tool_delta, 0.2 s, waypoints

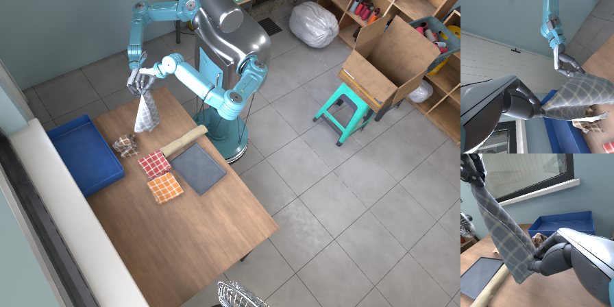R -253 1323 1033, 64 53 -56, -69 8 -72, 0, tips 16 39 125, 24 48 125, 5 48 126. L -225 1144 922, -28 88 -39, 80 -1 -60, 0, tips 13 -42 125, 17 -52 126, 4 -49 125. Base. Camera 1505, 12 87 48, 99 -13 0

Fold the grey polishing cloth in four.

R500503487497489501500t501523490i495487494m499493496 L499508507498506484500t504476490i502515494m501505497
